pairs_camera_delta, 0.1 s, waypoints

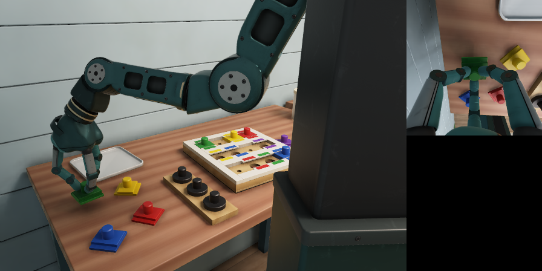R -258 105 674, 0 93 38, 98 -8 19, 16, tips 0 -16 151, 15 8 151, -14 8 151. Base. Camera 411, 0 -93 -37

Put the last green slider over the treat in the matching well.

position x=+137 y=-44 z=+34 rotation rx=-0.3 ry=+4.3 rz=+1.5 grip=-15 thumb thumb_x=+0 thumb_y=+14 thumb_z=-7 index index_x=-18 index_y=-11 index_z=-11 middle middle_x=+18 middle_y=-10 middle_z=-11 | base forward=+0 left=+0 turn_left=+0.0
